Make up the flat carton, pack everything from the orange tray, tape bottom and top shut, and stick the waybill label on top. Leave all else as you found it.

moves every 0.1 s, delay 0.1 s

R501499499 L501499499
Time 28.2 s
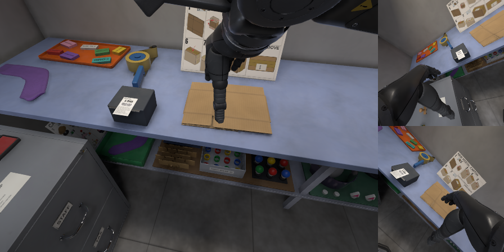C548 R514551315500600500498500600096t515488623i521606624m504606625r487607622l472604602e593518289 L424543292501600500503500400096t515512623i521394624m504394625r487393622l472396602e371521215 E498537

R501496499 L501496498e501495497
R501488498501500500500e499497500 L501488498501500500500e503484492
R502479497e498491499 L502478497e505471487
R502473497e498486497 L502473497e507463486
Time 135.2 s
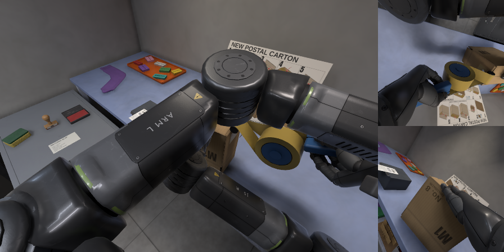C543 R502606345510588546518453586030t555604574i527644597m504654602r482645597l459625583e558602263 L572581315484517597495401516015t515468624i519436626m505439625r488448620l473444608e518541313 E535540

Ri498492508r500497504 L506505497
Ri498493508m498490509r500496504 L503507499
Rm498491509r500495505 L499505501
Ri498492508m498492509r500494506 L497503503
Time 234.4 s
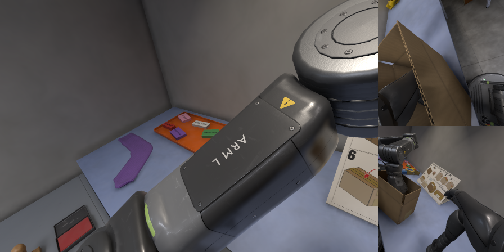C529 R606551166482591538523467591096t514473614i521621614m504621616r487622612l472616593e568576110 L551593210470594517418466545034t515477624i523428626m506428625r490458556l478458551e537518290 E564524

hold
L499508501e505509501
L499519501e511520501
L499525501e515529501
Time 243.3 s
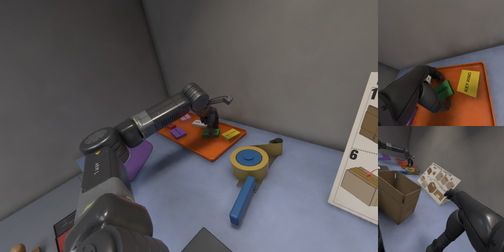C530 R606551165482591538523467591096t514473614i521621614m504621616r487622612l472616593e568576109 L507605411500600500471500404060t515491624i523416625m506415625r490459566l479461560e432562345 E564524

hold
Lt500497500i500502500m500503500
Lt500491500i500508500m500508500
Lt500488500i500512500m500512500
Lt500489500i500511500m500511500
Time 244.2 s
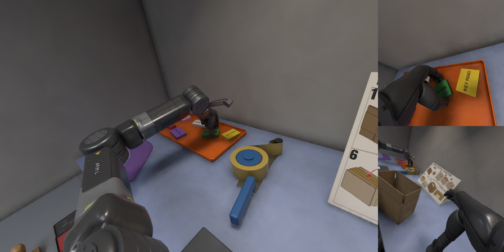C530 R606551165482591538523467591096t514473614i521621614m504621616r487622612l472616593e568576109 L507605411500600500471500404039t515480624i523425625m506425625r490459563l479461558e432562345 E564524

Lt502469490i499517496m499517494r500500497l501499497
hold
Lm499517495r500500497l500500498
Lr500500497l500500498
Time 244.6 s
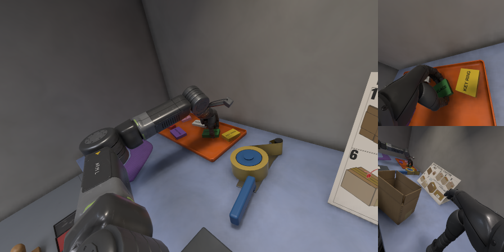C530 R606551165482591538523467591096t514473614i521621614m504621616r487622612l472616593e568576109 L507605411500600500471500404038t515479624i524426625m506426625r490460560l479460555e432562345 E564524

hold
Lr499499498l500499498
L500487499
L500467499
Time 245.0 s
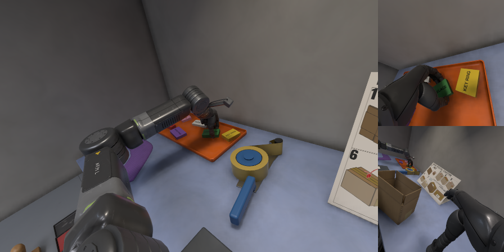C530 R606550165482591538523467591096t514473614i521621614m504621616r487622612l472616593e568576109 L507604410500600500471500404038t515479624i524426625m506426625r490459558l479460552e432562345 E564524

L504455492500502500500t503469490r500499499l500499499
L511455481500505501500
L520464468500509502500
L528470458499511503500r500499499
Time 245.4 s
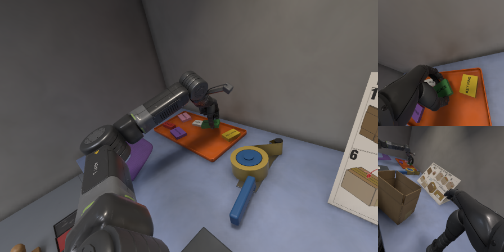C530 R606550165482591538523467591096t514473614i521621614m504621616r487622612l472616593e568576109 L510589406499600500467500406038t515479624i524426625m506426625r490458557l478459551e435560346 E564524

L533475450498513503500
L536478444498515503500
L538481441498516503500
L538481440498516504500e524482506
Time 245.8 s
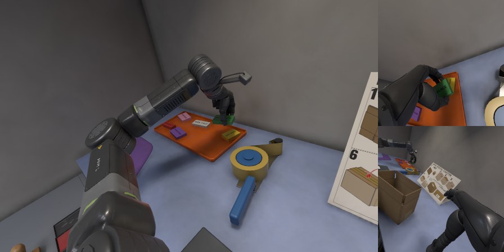C530 R606551165482591538523467591096t514473614i521621614m504621616r487622612l472616593e568576109 L523579385495600499450497414038t516479624i524426625m506426625r490457556l478459551e441555349 E564524

L537481439498516504500e527478506
L535481438498516503500e529476505
L533482437498516503500e532476504
L532481437498516503500e534474502
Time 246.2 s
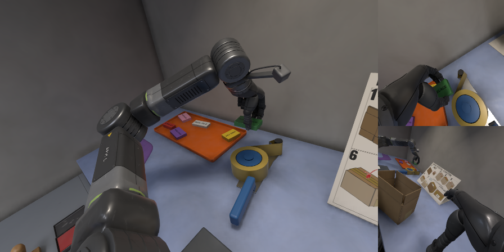C530 R606551165482591538523467591096t514473614i521621614m504621616r487622612l472616593e568576109 L538572360490599499432492427038t516479624i524426625m506426625r490457556l478459551e453546351 E564524

L530481436498517503500e536471499
L528480435498517504500
L526480434498517504500
L523480434498516503500
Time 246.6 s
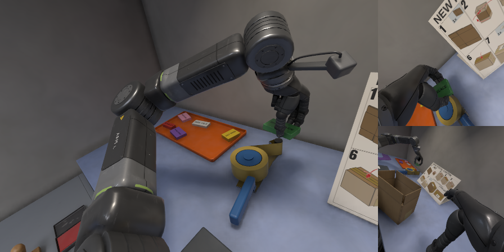C530 R606551165482591538523467591096t514473614i521621614m504621616r487622612l472616593e568576109 L551564331483599501416486447038t516479624i524426625m506426625r490457556l478459551e469534350 E564524

L521481432498516503500e541472487
L519481432498517503500e542472483
L517481432498517503500e543473479
L515482431497517503500e543474475
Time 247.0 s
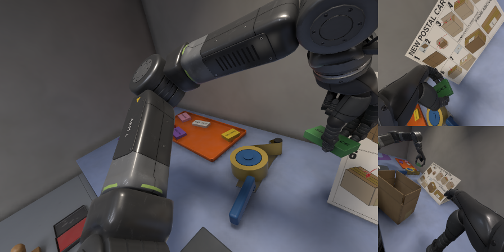C530 R606551165482591538523467591096t514473614i521621614m504621616r487622612l472616593e568576109 L559556303479598503407481469038t516479624i524426625m506426625r490457556l478459551e485523343 E564524

L512484430497516503500e541475472
L510485430498516503500e541478469
L508485429498517503500e540480466
L506487429498517503500e538482463
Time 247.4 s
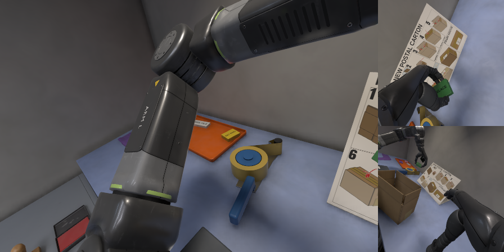C530 R606551165482591538523467591096t514473614i521621614m504621616r487622612l472616593e568576109 L563551275475597506403476491038t516479624i524426625m506426625r490457556l478459551e502514331 E564524

L504488429498517503500e537484460
L501489428498516503500e536487456
L499490427498516503500e534489453
L498492428498516503500e531491450
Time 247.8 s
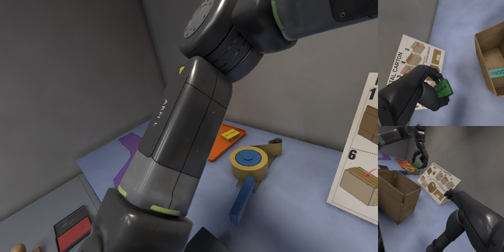C530 R606551165482591538523467591096t514473614i521621614m504621616r487622612l472616593e568576109 L564547249472596510405471511038t516479624i524426625m506426625r490457556l478459551e516508313 E564524

L497492428498516503500e528493448
L496493429498516504500e525495445
L496497433498515503500e514490445
L497505443498513502500e503487451
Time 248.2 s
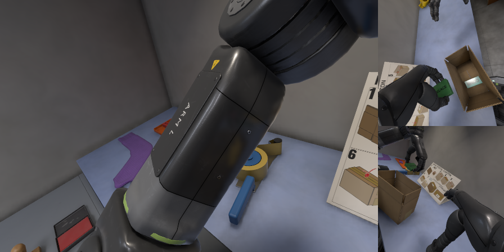C529 R606551166482591538523467591096t514473614i521621614m504621616r487622612l472616593e568576110 L563545217470594515413466535038t516479624i524426625m506426625r490457556l478459551e526504291 E564524

L498518458498510501500e503494465
L499531475498506501500e509505481
L499543488e513513494
L499551497e513515500
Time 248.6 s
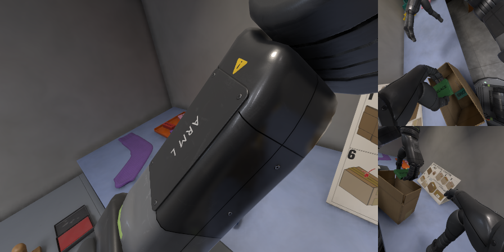C529 R606551166482591538523467591096t514473614i521621614m504621616r487622612l472616593e568576110 L563554205470594517417465544038t516479624i524426625m506426625r490457556l478459551e528505282 E564524

L499554500500500500500e514517502
L499555501e517521502
L498554501e518524501
L498553501e521532503
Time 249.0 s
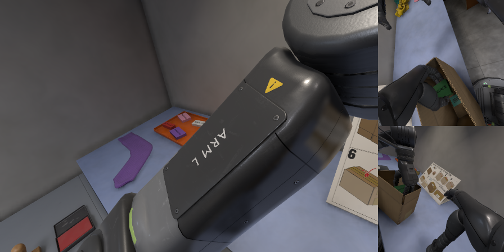C529 R606551166482591538523467591096t514473614i521621614m504621616r487622612l472616593e568576110 L562576204469594517418465545038t516479624i524426625m506426625r490457556l478459551e534513283 E564524

L499549501e524541505
L499544501e524546505
L499537501e518543504
L499530500e514536502
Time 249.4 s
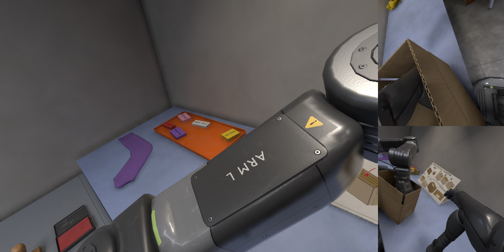C529 R606551166482591538523467591096t514473614i521621614m504621616r487622612l472616593e567576110 L562595204469594517418465545038t516479624i524426625m506426625r490457556l478459551e543529285 E564524

L499520501e509525499
L499508500e504512499
hold
Lt501469490i498517496
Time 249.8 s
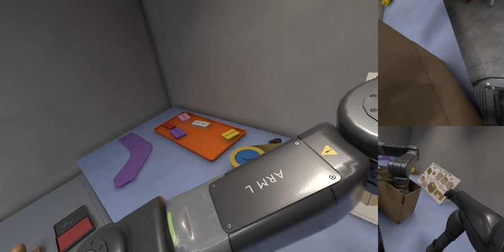C529 R606551166482591538523467591096t514473614i521621614m504621616r487622612l472616593e568576110 L562603204470594517417465545038t516479624i524426625m506426625r490457556l478459551e545536286 E564524

hold
hold
hold
L498499501
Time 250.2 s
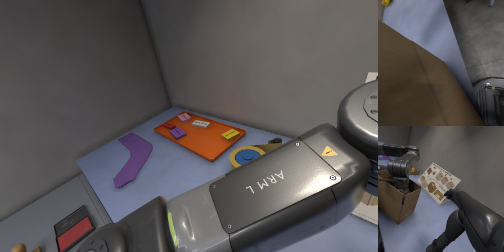C529 R606551166482591538523467591096t514473614i521621614m504621616r487622612l472616593e568576110 L562603204470594517417465545038t515479624i523426625m506426625r490457556l478459551e545536286 E564524

L498499502
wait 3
Lt501484497i499509499m500509498
Lt499500500i500501500m500501500
Lt500501500i500499500m500499500
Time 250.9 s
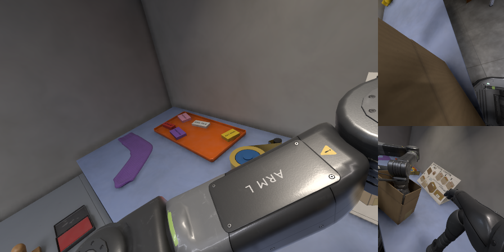C529 R606551166482591538523467591096t514473614i521621614m504621616r487622612l472616593e568576110 L562603204470594517417465545040t514481624i523426625m506425625r490457556l478459551e545536286 E564524

Lt500501500i500498500m500498500
Lt501500500i500498500m500498500
Lt500501500i500497500m500498500
Lt500507500i500493500m500494500r500500503l500500502
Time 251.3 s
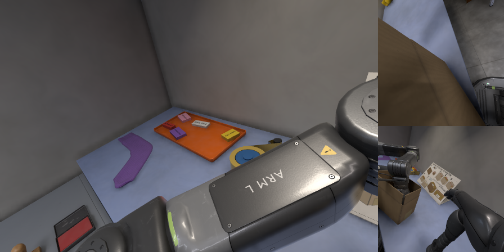C529 R606551166482591538523467591096t514473614i521621614m504621616r487622612l472616593e568576110 L562603204470594517417465545044t515483624i523423625m506423626r490457556l478459551e545536286 E564524

Lt500506500m500495500r500501504l500501503
Li500497500m500498500r500503504l501502506
Lt501501500i501498500r500502505
L499491500i501498500r500501505l500500503
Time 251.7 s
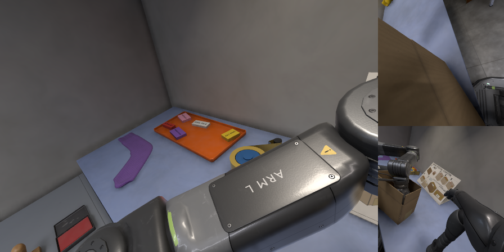C529 R606551166482591538523467591096t514473614i521621614m504621616r487622612l472616593e568576110 L562602204470594517417465545054t515488624i523419625m506418626r490460562l479461557e545536286 E564524

L499476500i501497500r500499503l500500502
L499461500i500500501r500500502l500500502
L498450501i500502500r500500502e489471498
L498444501e481455495
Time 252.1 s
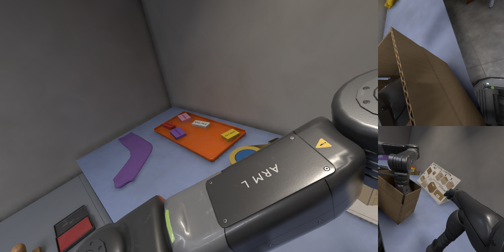C529 R606551166482591538523467591096t514473614i521621614m504621616r487622612l472616593e567576110 L562592204470594516417465545055t515488624i524417626m506419626r490460565l479461559e543529286 E564524

L498440500e476450493
L498441500e473453490
L499440500e472457489
L499441502e474465490
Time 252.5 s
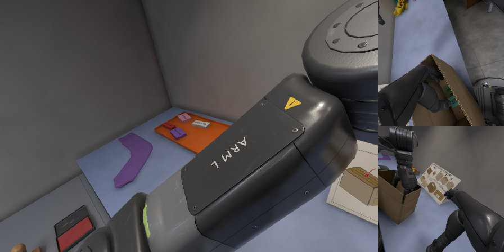C530 R606551166482591538523467591096t514473614i521621614m504621616r487622612l472616593e568576110 L562569204470594517417465544054t515488624i524419625m506419626r490460566l479461559e532510284 E564524

L498443504e475469491
L496453514500499499500t500505500i500494500m500494500e478478501
L494463527500497498500e481484516
L492478543500495498500e483493533
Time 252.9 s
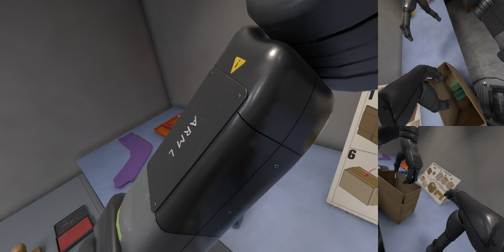C529 R606551166482591538523467591096t514473614i521621614m504621616r487622612l472616593e568576110 L562548208471594516417466544060t515491625i524416625m506415626r490460566l479461559e523500286 E564524

L491490556500493498500e479496545
L490499565500492498500e475501553
L489503569500492497500e472506556
L488504571500492497500e468510556
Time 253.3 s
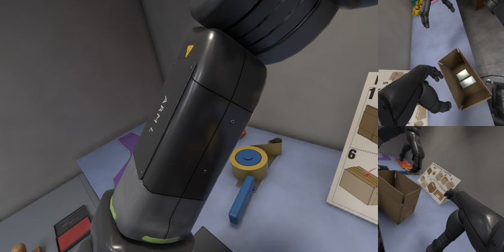C530 R606551166482591538523467591096t514473614i521621614m504621616r487622612l472616593e568576110 L558545234473595513411470534065t515493624i524413625m506413626r490460566l479461559e512500307 E564524

L487505571501492497500e466514553
L486505570501492497500e463517549
L486507570501492497500e460521546
L484508570500492498500e457524543
